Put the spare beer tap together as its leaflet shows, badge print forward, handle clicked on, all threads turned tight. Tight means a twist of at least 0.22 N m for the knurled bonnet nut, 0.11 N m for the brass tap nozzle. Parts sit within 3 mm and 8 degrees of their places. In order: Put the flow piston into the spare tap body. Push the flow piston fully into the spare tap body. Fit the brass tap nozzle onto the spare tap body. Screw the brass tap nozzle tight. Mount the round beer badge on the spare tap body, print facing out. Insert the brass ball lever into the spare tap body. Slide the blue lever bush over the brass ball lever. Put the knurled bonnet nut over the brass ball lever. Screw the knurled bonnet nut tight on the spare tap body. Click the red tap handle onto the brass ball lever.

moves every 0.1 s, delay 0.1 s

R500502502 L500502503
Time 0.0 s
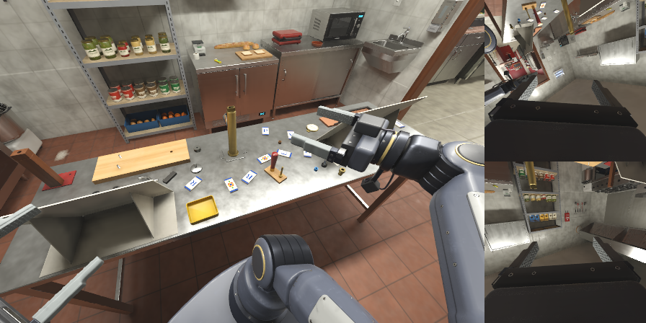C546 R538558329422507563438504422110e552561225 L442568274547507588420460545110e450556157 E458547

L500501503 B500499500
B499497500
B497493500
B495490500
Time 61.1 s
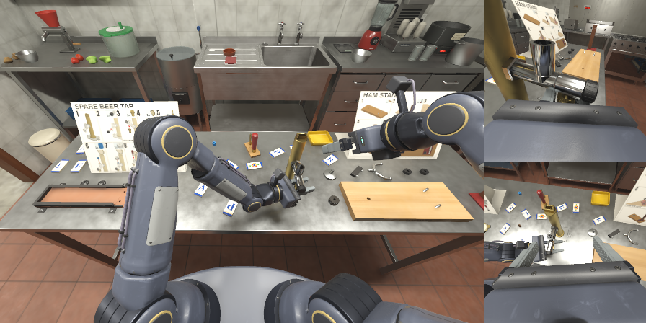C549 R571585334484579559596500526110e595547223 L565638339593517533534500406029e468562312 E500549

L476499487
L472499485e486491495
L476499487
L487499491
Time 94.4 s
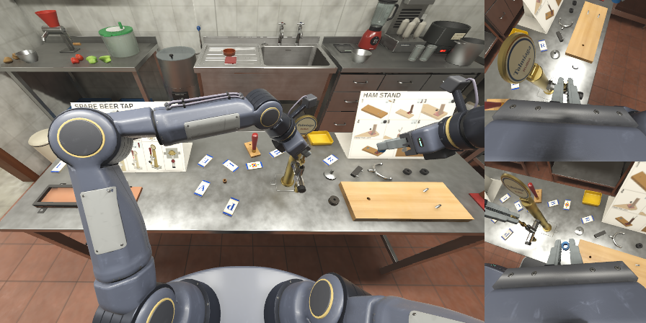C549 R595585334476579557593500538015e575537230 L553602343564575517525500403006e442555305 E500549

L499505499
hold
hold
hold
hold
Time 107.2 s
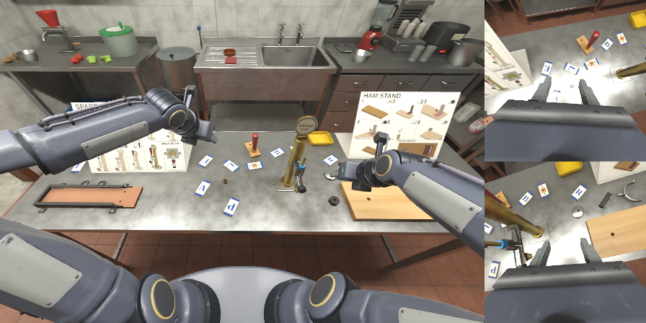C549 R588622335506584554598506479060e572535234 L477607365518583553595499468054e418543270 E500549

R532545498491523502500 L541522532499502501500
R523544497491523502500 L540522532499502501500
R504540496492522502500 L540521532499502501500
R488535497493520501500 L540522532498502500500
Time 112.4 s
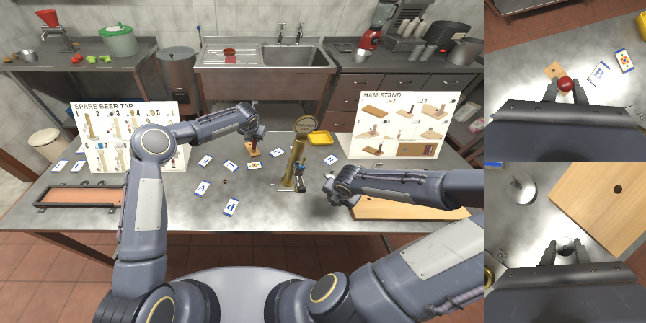C549 R596664338524594524571500430035e604553274 L518643405519586546592500462028e451578324 E500549

R496471500501498500500 L498477497
R493459500500497500500 L494471494e493490495
R489448500500495500500 L484469486501500500500e481483489
R485442501500493500500 L474471477501499500500
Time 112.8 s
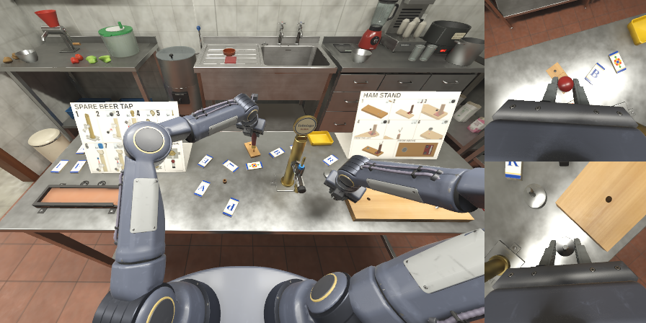C549 R593649338523594526575501433035e597545264 L516633402519586547592500462028e447573321 E500549

R483438501500492500500 L464472469502498499500
R482439502500492500500 L460474464502498499500
R478441502500492500500 L458475462501498499500
R473443503500492500500 L457475462501498499500
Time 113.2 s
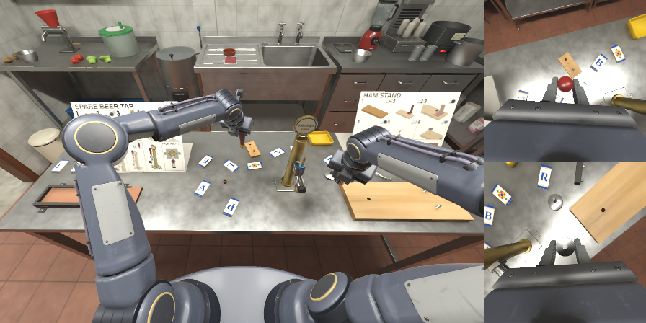C549 R587626340520594528581501441035e588539253 L502623390519585550593500464028e436563311 E500549

R468446503500492500500 L457475462501498499500e466476454
R464449504500492500500 L458475462502498500500e470477450
R462452504500492500500 L458475462502498500500
R463458504500492500500 L459475462501498499500
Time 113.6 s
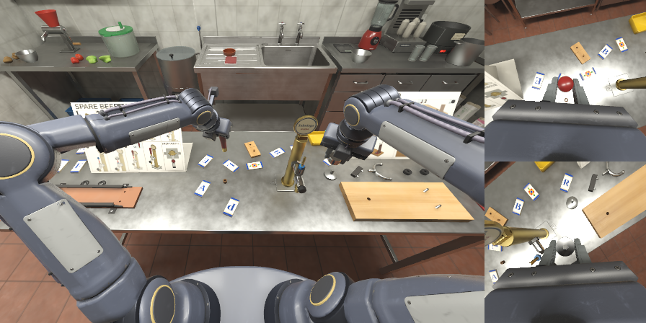C549 R573603341516594531588500452035e583537248 L484612374518583553594500467028e422551291 E500549

R464478504500492500500 L459475462501498499500
R465499504500492500500 L457474462502498499500
R472519503500494500500e514508524 L457474461502498500500
R479528502500495500500 L458474461501498500500
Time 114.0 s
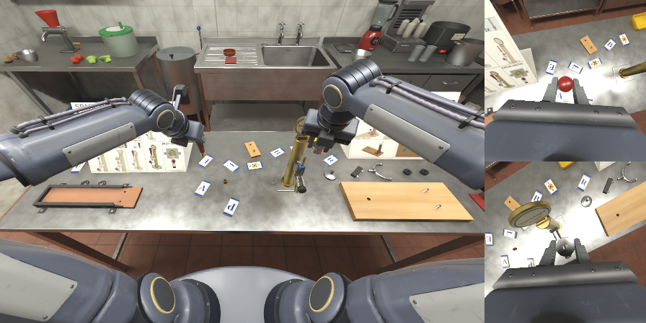C549 R556598343513594532593500463035e589539257 L464601356517581556596500471028e423539253 E500549

R489525500 L459474463501498500500
R495515500 L458473463502498499500
R499506499 L460473464503499499500
L462475466503499499500
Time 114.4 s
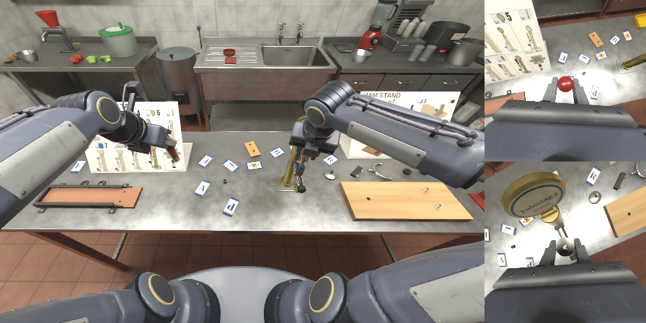C549 R553605344512594532594500465035e590541261 L449592343516580558596500473028e440535234 E500549

L471481474
L480487483501499500500
L490493492
L497497497
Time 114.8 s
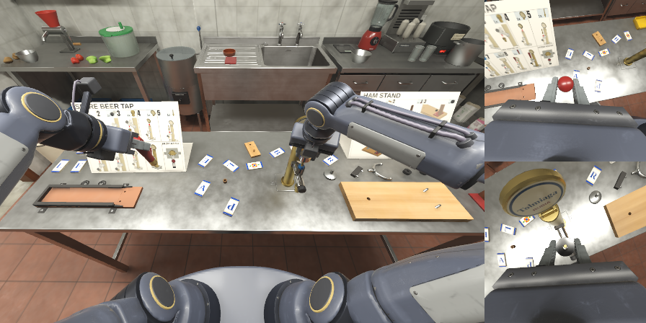C549 R553606344512594532594500465035e591541262 L439585333516579560597500475028e447537222 E500549

hold
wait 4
L501500500
hold
L500500499
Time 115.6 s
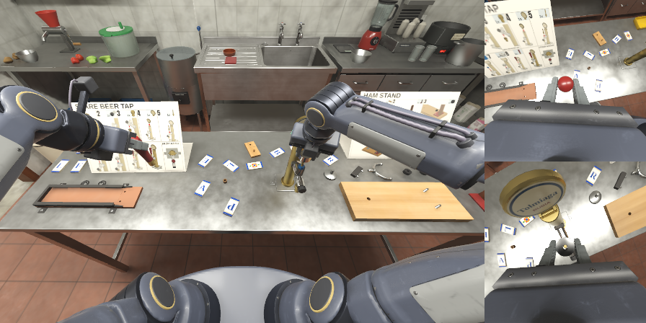C549 R553606344512594532594500465035e591541261 L438585333516579560597500474028e447537222 E500549

hold
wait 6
R500501499
R500503499
R500504499501500500500
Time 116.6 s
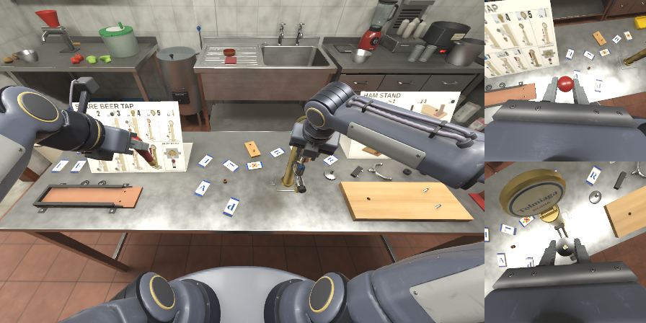C549 R553606344512594532594500465035e591541261 L438585333516579560597500474028e447537222 E500549

R500504499
R500504499
R500504499
R500503499
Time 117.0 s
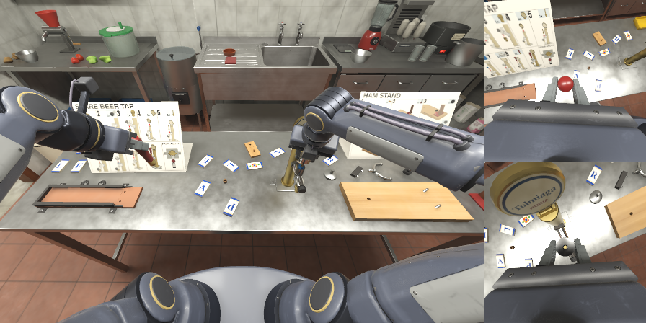C549 R553608344512594533594500465035e591541261 L438585333516579560597500474028e447537222 E500549

R500503499
R500503499
hold
hold
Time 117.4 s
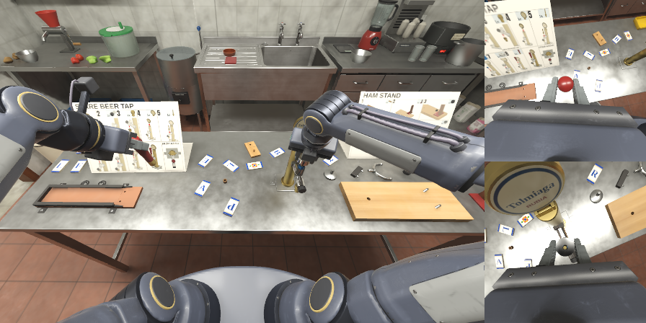C549 R553610344512594533594500465035e591541262 L438585333516579560597500474028e447537222 E500549

hold
R500505499
R500512499
R500514499
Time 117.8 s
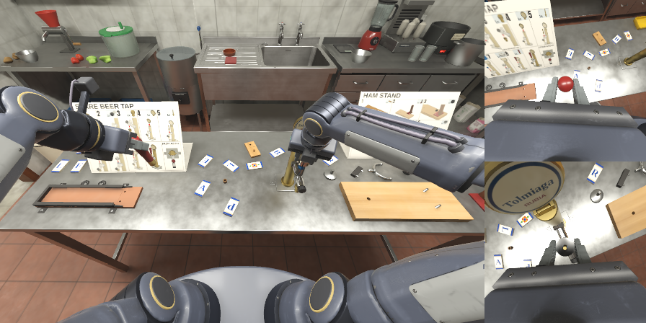C549 R553612344512594533594500465035e591541262 L438585333516579560597500474028e447537222 E500549

R500512499
R500509499
R500506499
hold
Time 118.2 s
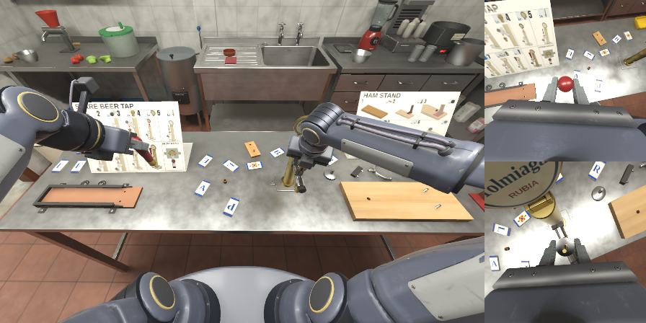C549 R553616344512594533594500465035e592542264 L438585333516579560597500474028e447537222 E500549

hold
R500501499
R501501499500501500500
R501501499500507500500
R501501499500513500500
R501502499500516500500
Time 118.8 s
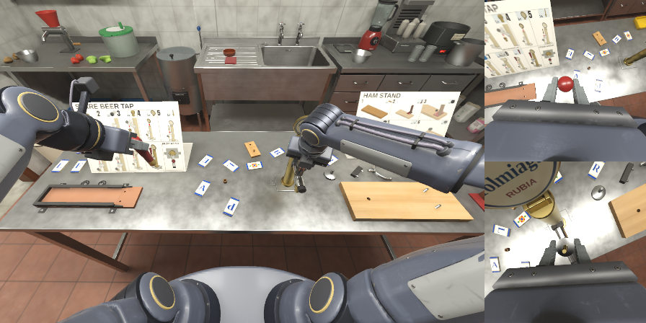C549 R553617344513594532592500462035e592542265 L438585333516579560597500475028e447537222 E500549

R501502499500517500500
R501502499500517500500
R501502499500517500500e501505514
R501502498500517500500
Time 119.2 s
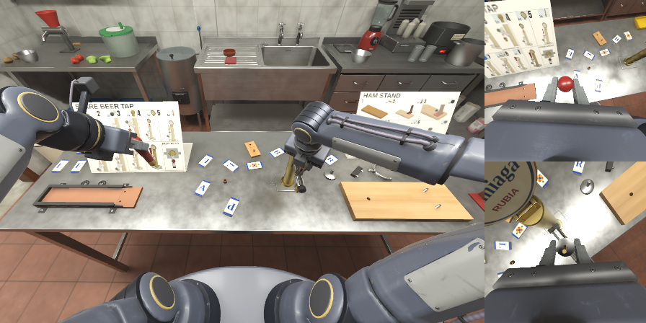C549 R554617344520594529581500441035e592543270 L438585333516579560597500475028e447537222 E500549

R501502498500516500500
R501502499500511500500
hold
hold
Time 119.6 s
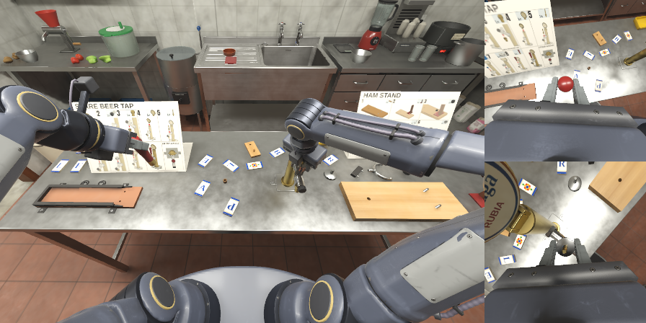C549 R554617344526594524567500426035e591544274 L438585333516579560597500475028e447537222 E500549

hold
R500499499
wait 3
R500500499500500500510
R500500499500500500506
hold
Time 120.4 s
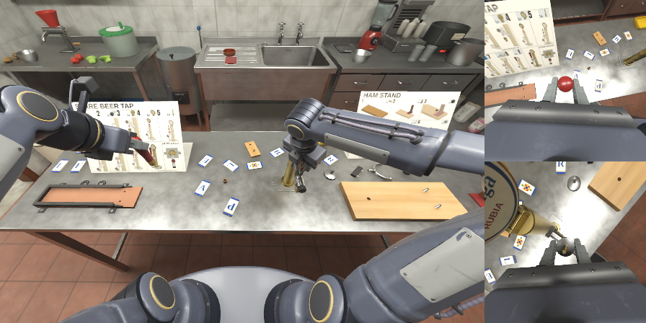C549 R554616344526594524566501425035e591544274 L438585333516579560597500474028e447537222 E500549

hold
R500500499501501498500
R500502499504505493500
R500504498508508488500
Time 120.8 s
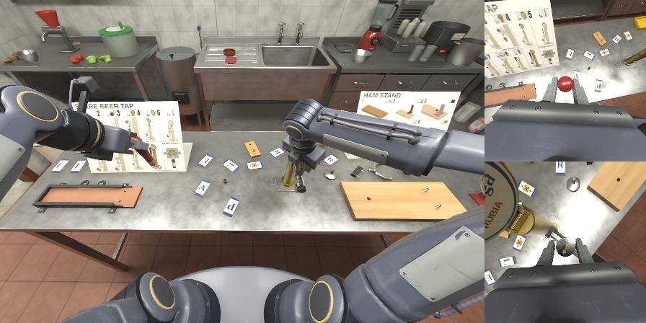C549 R554617344528593524565500424041e591544275 L438585333516579560597500475028e447537222 E500549

R498504498510510484500
R498502498511511482500
R498502498511512482500
R498502498511511483500
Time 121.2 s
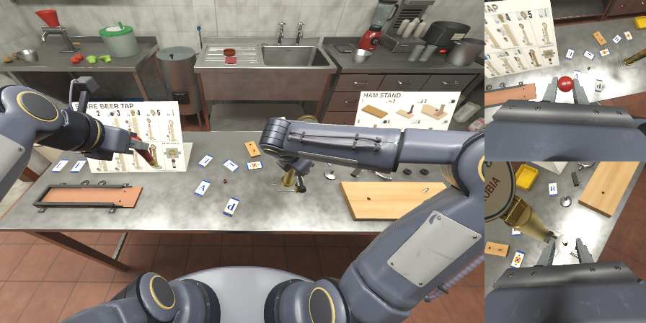C549 R553619343557576531550498414041e583546288 L438585333516579560597500475028e447537222 E500549

R498501497510510484500
R499500496508508488500
R501500494505504494500e487499505
R506500494502501498500e496494493
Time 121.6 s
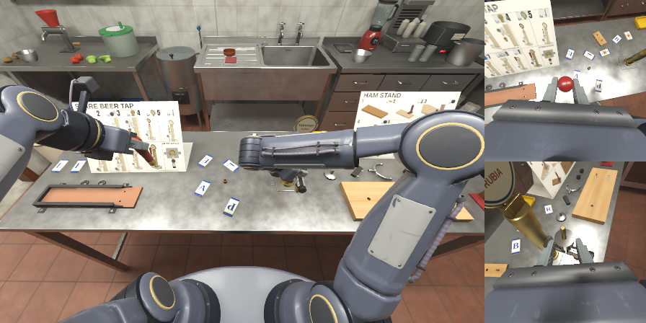C549 R553619342572562532541500409041e576548295 L438585333516579560597500475028e447537222 E500549

R514499500
R522499504
R527499506499501500500
R523500507
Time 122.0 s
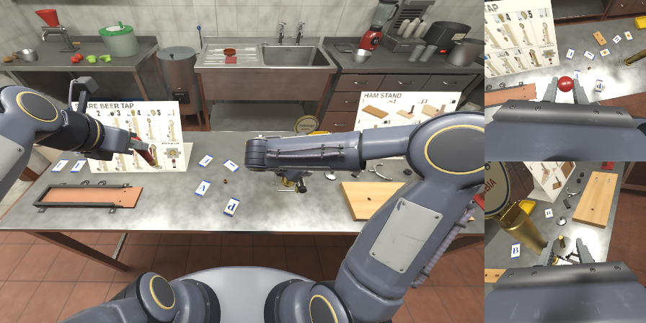C549 R558619344572561533541501409042e577547292 L439585333516579560597500474028e448537221 E500549

R511500509
R498500508
R486500502
R479499494
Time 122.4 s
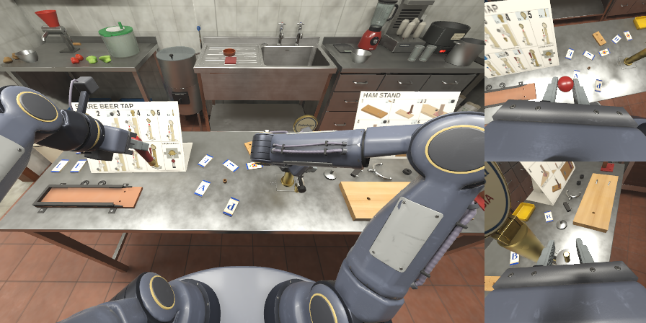C549 R561619347573561531540500408042e578547293 L438585333516579560597500474028e447537222 E500549

R475499492
R478499490
R490499489
R502499490
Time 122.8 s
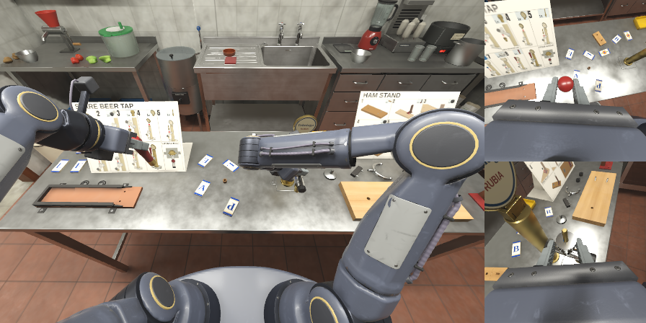C549 R553619343572561532540500408041e573547295 L438585333516579560597500475028e447537222 E500549

R514499497
R522500504e514500493
R526500506
R522500507
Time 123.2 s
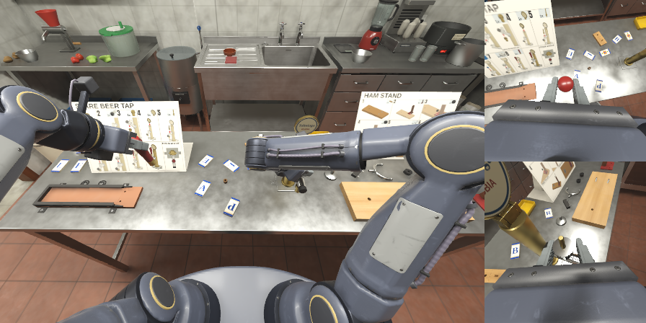C549 R560619344572561533541501409041e578546291 L438585333516579560597500474028e448537221 E500549

R511500509
R499500508
R486500501
R479499494
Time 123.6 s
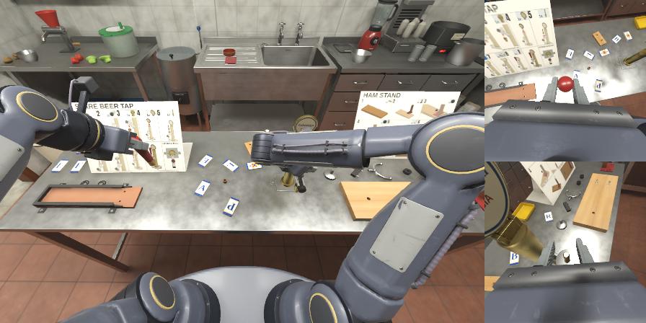C549 R560619347572561531540500408041e577547293 L438585333516579560597500474028e447537222 E500549

R475499492
R478499491
R489499488
R502499490
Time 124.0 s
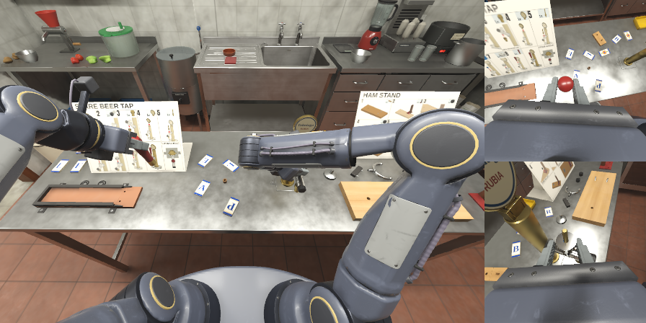C549 R553619343572561532540500408041e573547295 L438585333516579560597500475028e447537222 E500549

R515499497
R522500504
R526500506
R522500507e512501496
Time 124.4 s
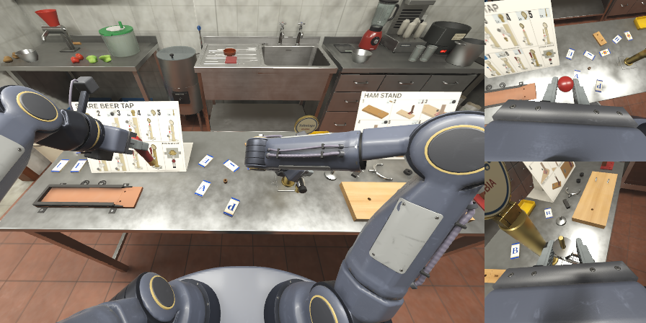C549 R558619344572561533541501409041e576546292 L438585333516579560597500474028e448537222 E500549

R512500509
R499500508
R486499501
R478499494
